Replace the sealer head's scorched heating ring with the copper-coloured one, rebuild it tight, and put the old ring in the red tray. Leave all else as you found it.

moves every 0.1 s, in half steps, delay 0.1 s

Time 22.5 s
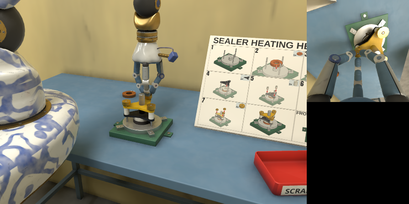C523 R495568442500600500406500466015t500485649i514506649m487508649e466443399

R502498501498618499500i495499498
R500500500498620499500i495499498m503498498
R500500500498622499500m502499499
R500500500500622500500
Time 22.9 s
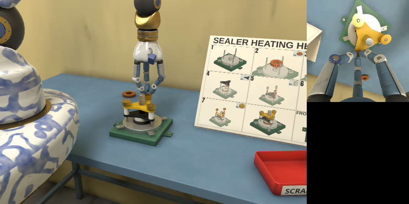C523 R495568442500600500418500557008t500488647i510506647m490506647e460442404

R500500500500620500500
R500500500498620499500
R500500500498620499500
R500500500498622499500
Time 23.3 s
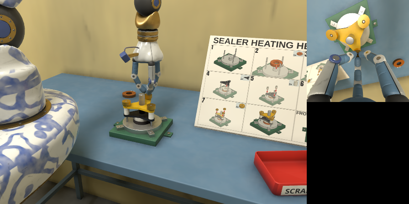C523 R495568442500600500494500600007t500488647i510505647m490505647e456442409

R501500498498620499500e473504530
R500500500498622499500
R500500500501620498500
R500502500501622498500
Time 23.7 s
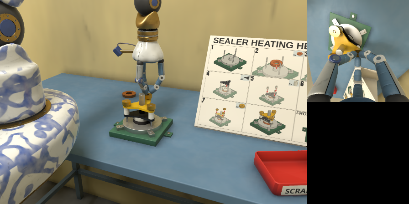C523 R495568442500600500574500567006t500488647i510505647m490505647e450443414

R501502498498620499500
R500500500498622499500
R500498500498622499500
R500500500500622500500
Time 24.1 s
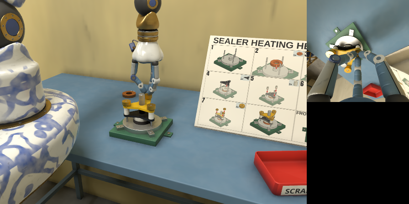C523 R495568442500600500599500484006t500488647i510505647m490505647e445445420

R500500500501620498500
R500500500499622497500e466520535
R498500499498622499500
R500500500498620499500
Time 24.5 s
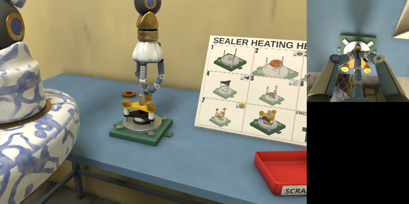C523 R495568442500600500549500413006t500488647i510505647m490505647e439449427

R501500498498620499500
R500506500500588500500
R500516500500542500500
R500516500500478500500
